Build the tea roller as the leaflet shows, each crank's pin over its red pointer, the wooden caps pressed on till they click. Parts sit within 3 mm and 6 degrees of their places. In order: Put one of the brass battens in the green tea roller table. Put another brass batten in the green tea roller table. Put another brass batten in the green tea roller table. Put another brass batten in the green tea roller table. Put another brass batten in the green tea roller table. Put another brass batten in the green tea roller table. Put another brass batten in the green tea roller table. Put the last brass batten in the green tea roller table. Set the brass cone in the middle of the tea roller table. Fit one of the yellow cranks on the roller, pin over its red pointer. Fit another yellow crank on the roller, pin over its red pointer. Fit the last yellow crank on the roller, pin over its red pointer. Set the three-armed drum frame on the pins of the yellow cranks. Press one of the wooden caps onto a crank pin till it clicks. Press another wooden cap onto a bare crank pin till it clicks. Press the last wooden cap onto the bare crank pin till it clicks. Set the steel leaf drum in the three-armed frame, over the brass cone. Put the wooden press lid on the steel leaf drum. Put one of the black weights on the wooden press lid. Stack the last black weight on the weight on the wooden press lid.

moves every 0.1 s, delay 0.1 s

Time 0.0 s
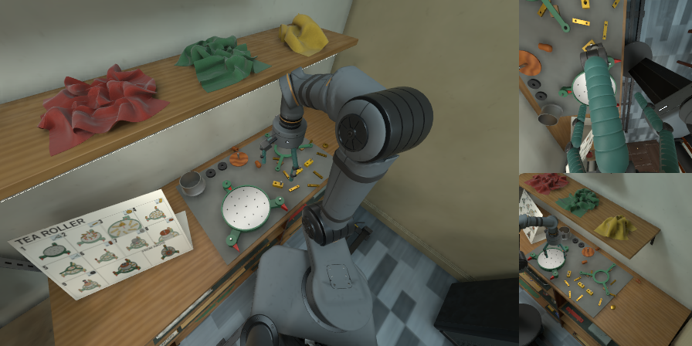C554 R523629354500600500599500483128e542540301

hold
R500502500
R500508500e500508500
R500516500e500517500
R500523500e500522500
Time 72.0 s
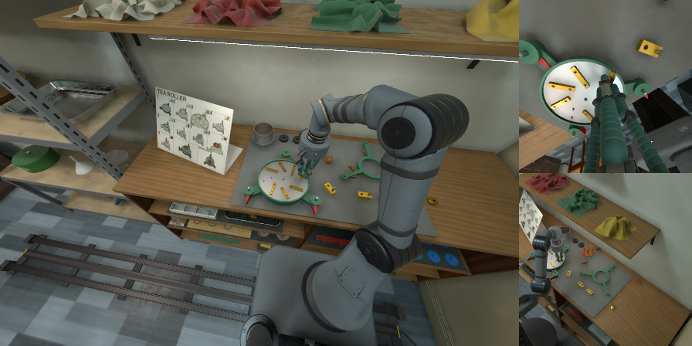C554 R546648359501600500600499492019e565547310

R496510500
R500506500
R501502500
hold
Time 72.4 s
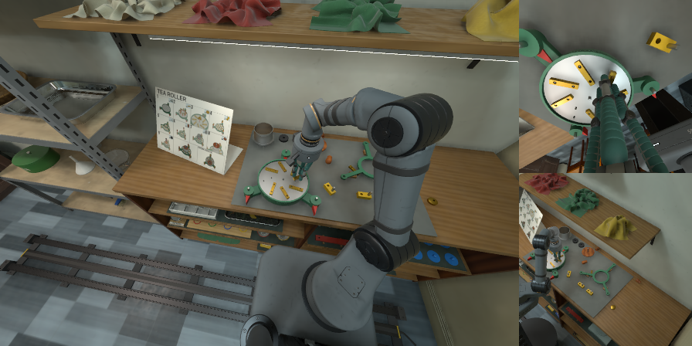C554 R543651359500600500600500493019e563548311

hold
R500500500
R500502500
R500503500
R500503500500500499500
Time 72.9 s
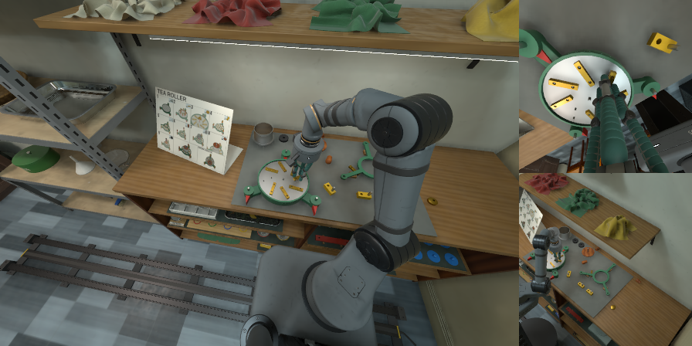C554 R543652359500600500600500493019e563548312

R500503500
R500504500
R500505500
R500505500
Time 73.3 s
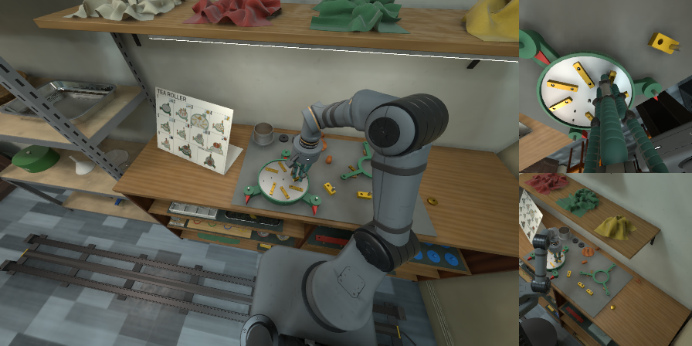C554 R543654359501600500600499493019e563549312

R500504500
R500503500
hold
hold
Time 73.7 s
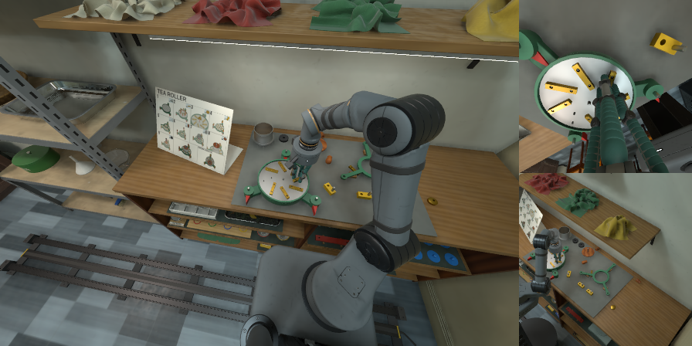C554 R543655359501600500600499493019e562549313

R500500500500500500510
R500500500500500500507
hold
hold
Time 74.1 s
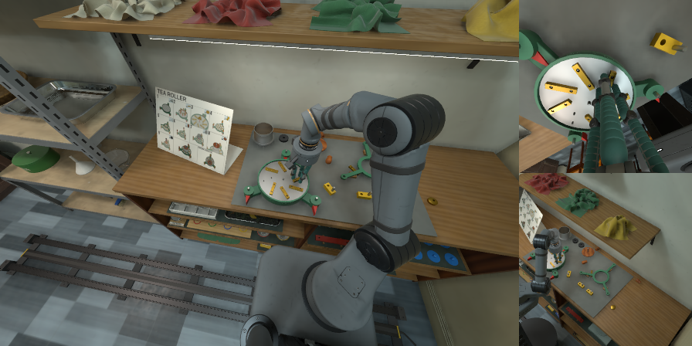C554 R543655359501600500600499493026e562550313

hold
hold
R500492500
R501484500
R507478502500497500500
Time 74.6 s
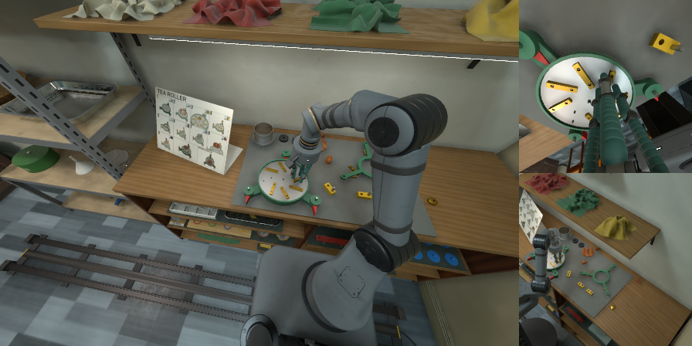C554 R543653359501600500600499493026e563549313

R515478505500493500500
R526487509500488500500
R534499511500484500500
R538503513500482500500
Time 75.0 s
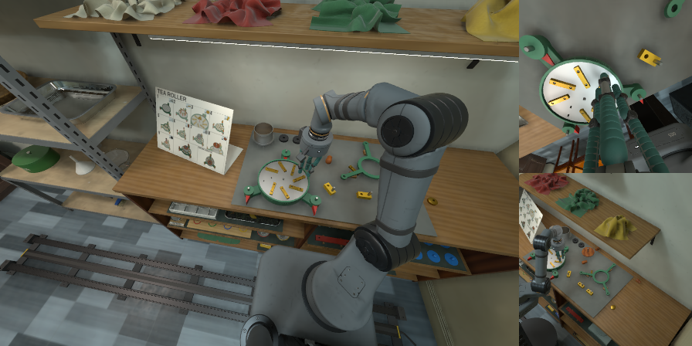C554 R551646362501600501600499506026e567547310

R538504513500481500500
R538504513500481500500
R538503514500482499500e517509508
R537503514500482499500
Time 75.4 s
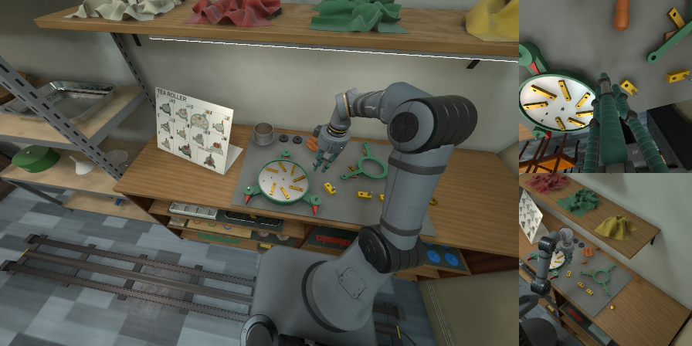C554 R568648367500600500594500534026e574549313

R537504513500481500500
R537504513500481500500
R538503513501482500500
R538503513501482499500
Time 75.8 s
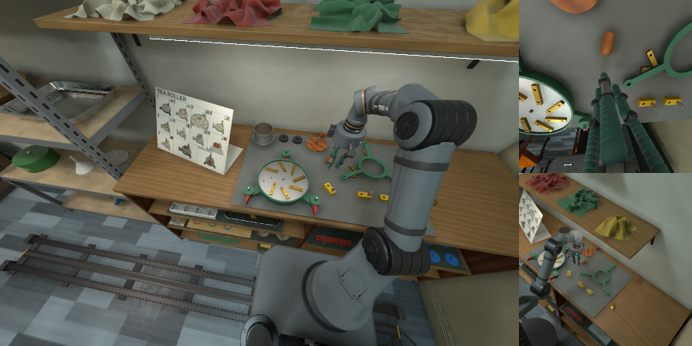C554 R584649373500600500581500558026e581553318

R539503513500482499500
R537504514500482500500
R536504513501482500500
R531503511501484499500
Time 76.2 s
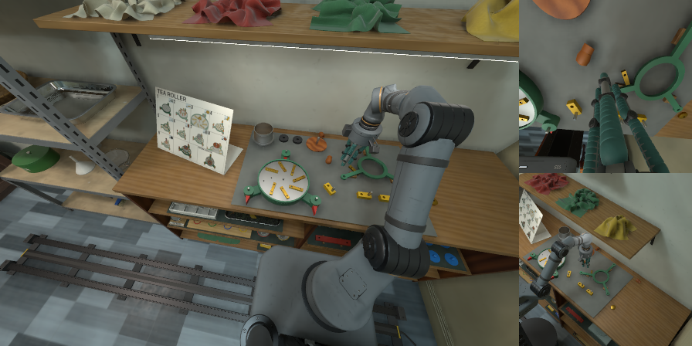C554 R601651379499600500563501578026e589558323

R525504509500488499500
R514508506500493499500
R507512503501497499500
R502510500501499500500
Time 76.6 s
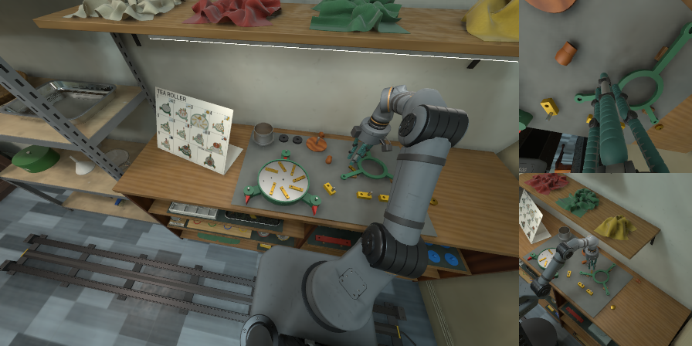C554 R610654382500600500550500587026e594563327

R500505500
hold
hold
hold
hold
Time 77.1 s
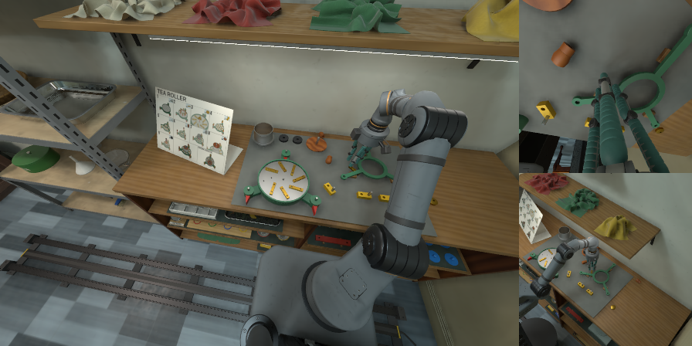C554 R610656382500600500550500587026e595564328

R501507500
R502513500500501499500
R501516500
R500514500
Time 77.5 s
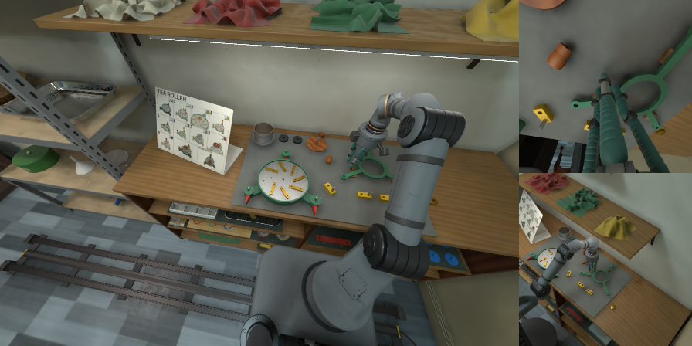C554 R611659382501600500550499586026e595565328

R500509500
R500505500500500500500
hold
hold
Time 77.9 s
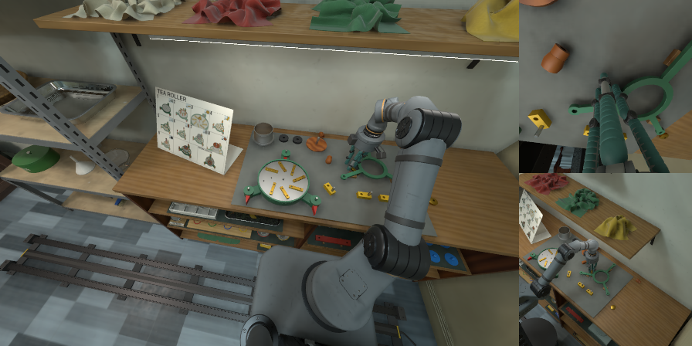C554 R611663382501600500550499586026e595566329

R500500500500500500474
hold
hold
hold
hold
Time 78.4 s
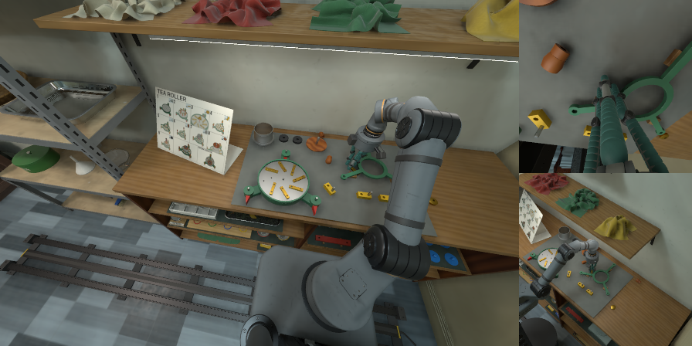C554 R611663382501600500550499586016e595566330

hold
hold
hold
hold
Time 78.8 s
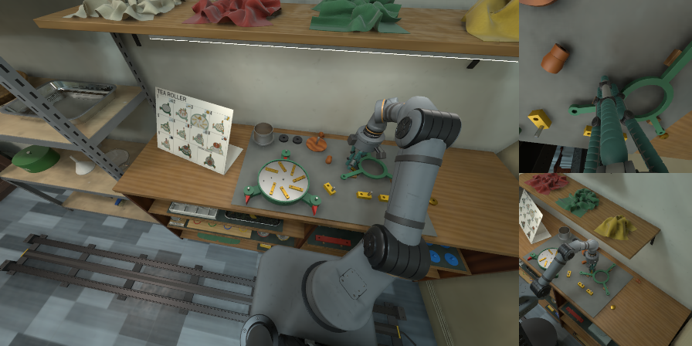C554 R611663382501600500550499586015e595566330

hold
R499499503
R496499507
R494500510
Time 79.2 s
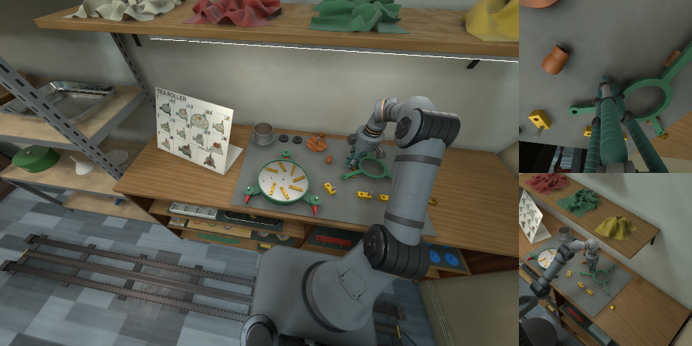C554 R610663383501600500550499586014e595566330

R493500512
R494499511
R496499507
R498492503
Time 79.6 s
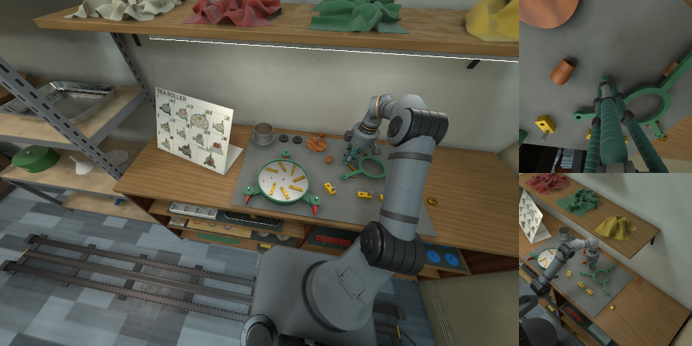C554 R607663387501600500550500586014e593568333

R499483501
R496473499500502500500
R491469497500505500500
R480476494500510500500
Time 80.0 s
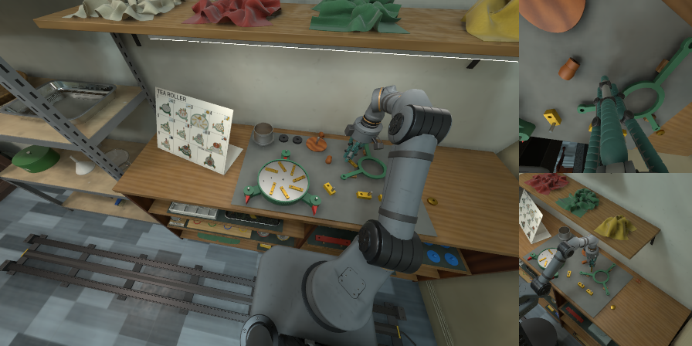C554 R606654388501600501552499585014e592566332

R470487491499515501500e487489489
R465494490499517501500
R466498489500518501500
R465500489500518501500
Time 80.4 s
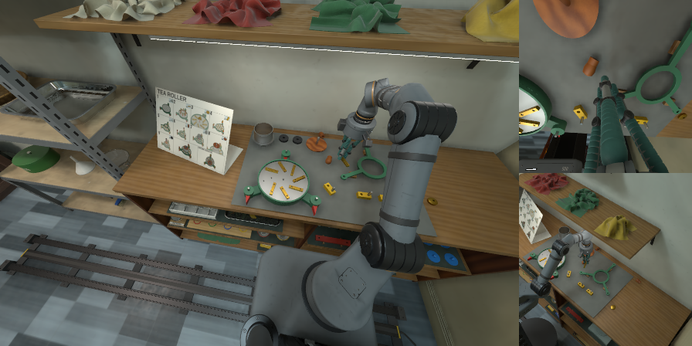C554 R593649384500600501570499571014e586560328

R465500490500518501500
R465499490500518502500
R466499489500517501500
R466499489500517501500
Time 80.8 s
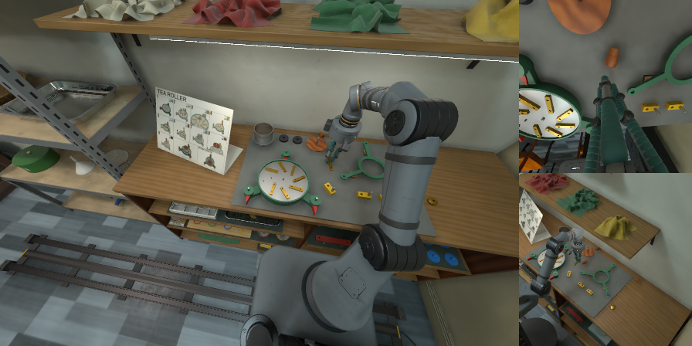C554 R578649379499600502587500550014e579556323

R465499490500518501500
R465499490500518501500
R466500490500518501500
R465499490500518502500
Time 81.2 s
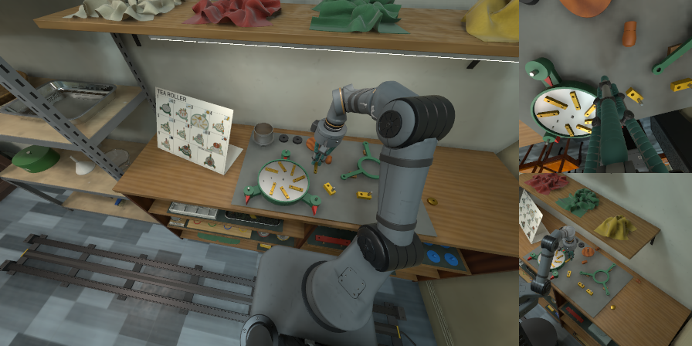C554 R563648375499600502597500525014e573553319

R465499489500518502500
R466499489500517501500
R466499489500518501500
R465499490500518501500
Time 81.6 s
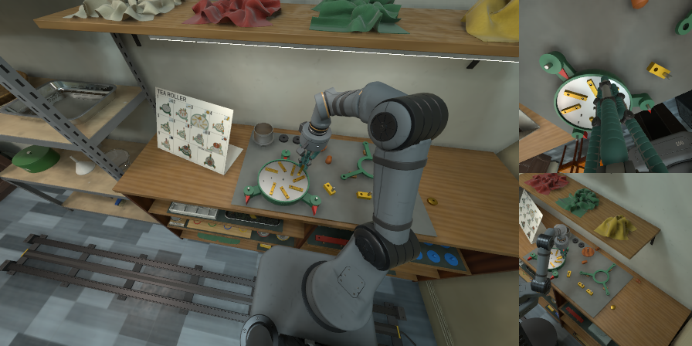C554 R548648370498600503600502499014e566550317

R466499490500518501500
R465499490500518501500
R466499490500518501500e486501496
R466500490500518501500e486504497
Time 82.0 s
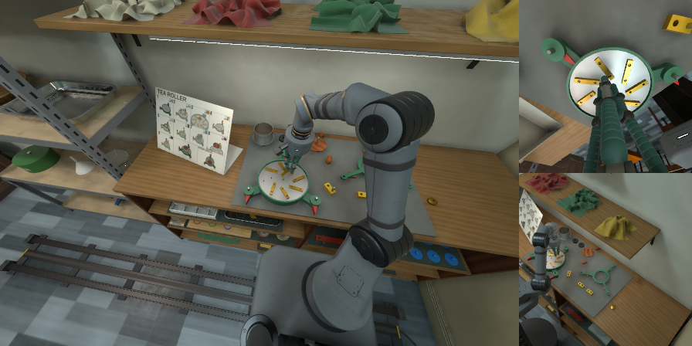C554 R533648366498600505596503472014e559549315

R467500489500517501500e485502497
R472500491500514501500
R477501494500511501500
R487506496500507501500
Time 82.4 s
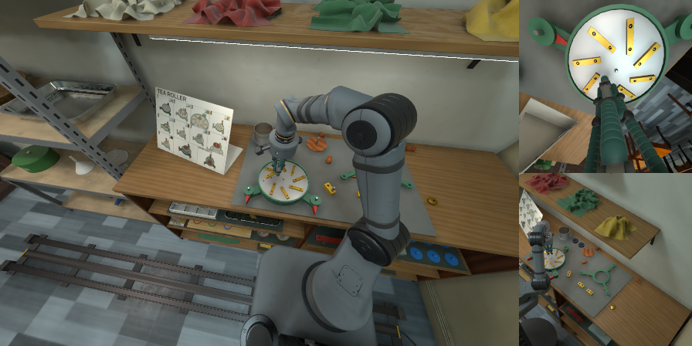C554 R520648362498600505587504450014e553550314

R494511498500504501500
R498509499
R499505500
R500502500
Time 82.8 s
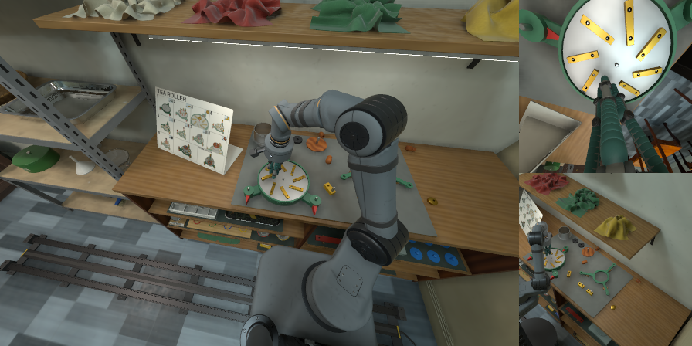C554 R517651361498600505584505446014e550551315

hold
hold
hold
R500500500501500500500
R500502500
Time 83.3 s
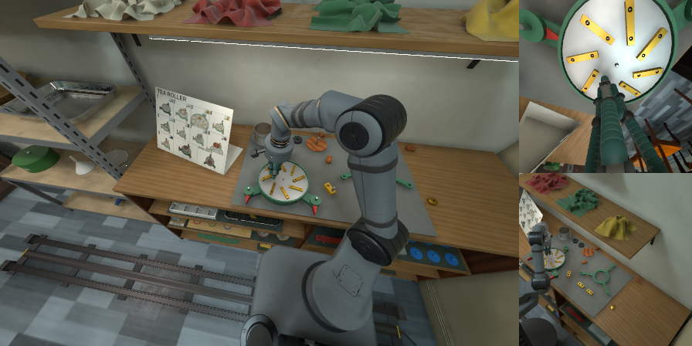C554 R517652361498600505584505446014e550551315

R500503500501501500500
R500503500501501501500
R500503500501500501500
R500504500
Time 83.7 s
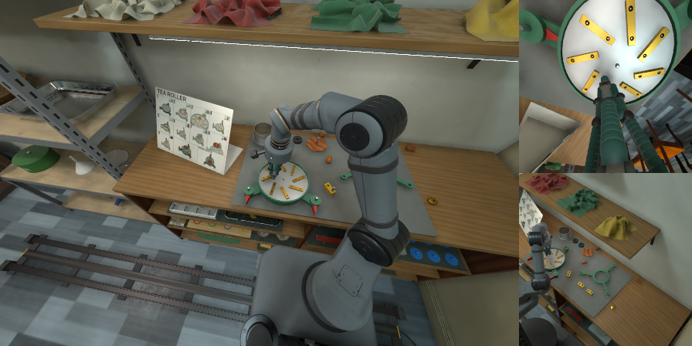C554 R517653361497600507583506445014e550551314

R500504500
R500505500
R500504500
R500502500
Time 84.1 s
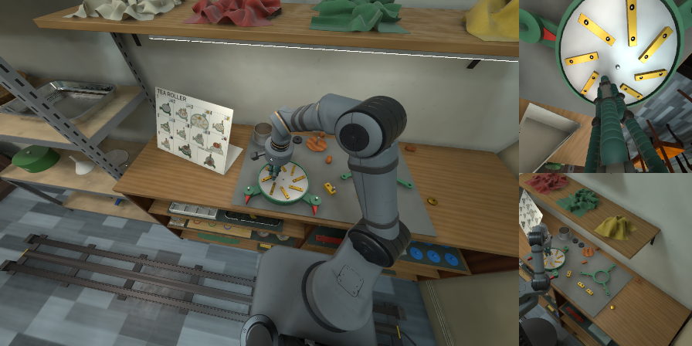C554 R517655361497600508583507445014e550552315

R500501500
hold
hold
R500500500500500500511
hold
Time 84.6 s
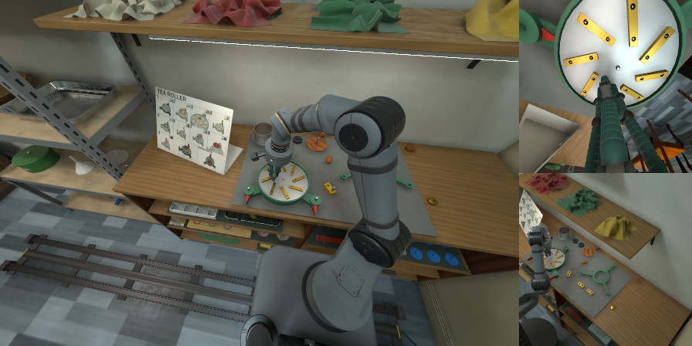C554 R517655361497600508583507445014e550552315

hold
hold
R500501500
hold
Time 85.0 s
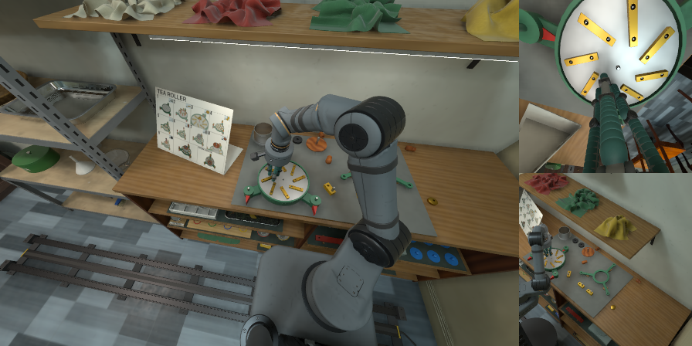C554 R517655361497600508583507445025e550552315

hold
hold
R500493499
R502485498
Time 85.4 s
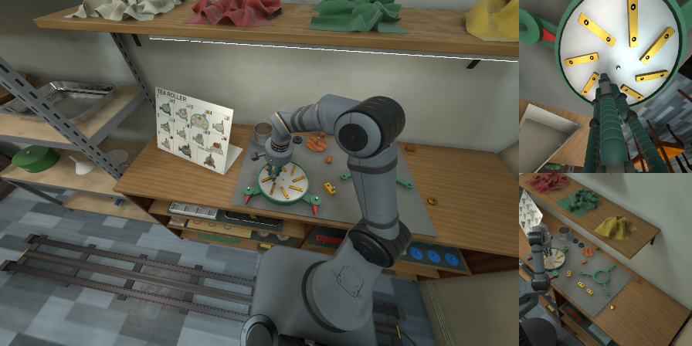C554 R517655361497600507583507445025e550552315

R509478497
R519477495500500500523
R535485494
R547496493
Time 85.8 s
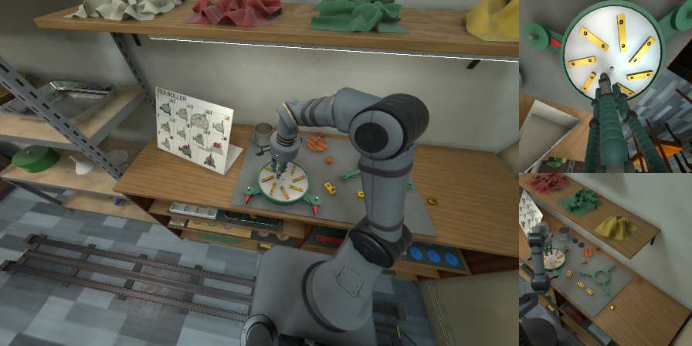C554 R523646359497600508583507445028e555548310

R552501493499499499500
R552502493
R552502493
R552501492499500499500
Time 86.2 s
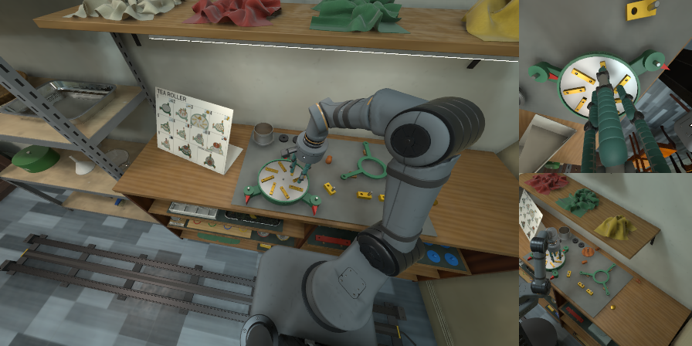C554 R545646356497600507584506446048e567545304

R553501493
R552502493499499499500
R552502493
R552501493499500499500
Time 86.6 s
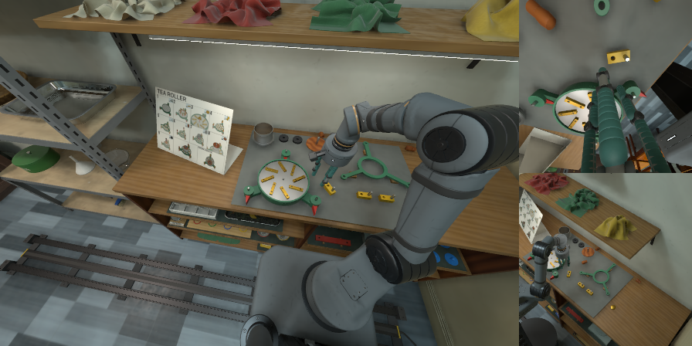C554 R568647353498600506585505447048e577544298

R552501492499500499500
R552502493
R552502493499500499500
R553501493499499499500
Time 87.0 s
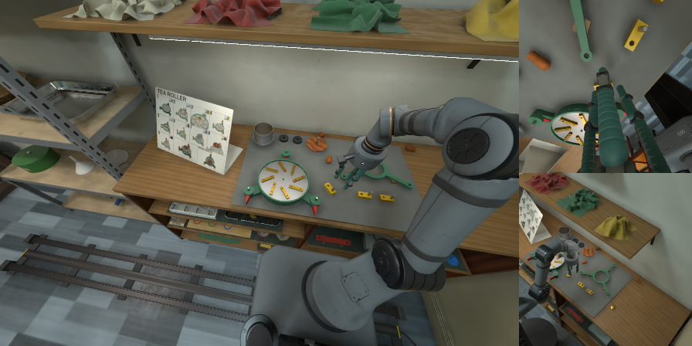C554 R591648350498600505585505447048e586545295

R552501493499499499500
R552501493e523508498
R551502493
R552502493499500499500
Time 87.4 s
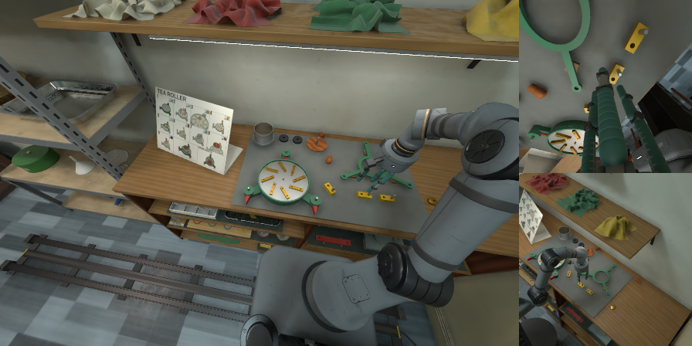C554 R614648347498600503585504448048e596547294

R552502493
R552502493
R552501493500499499500
R553501493
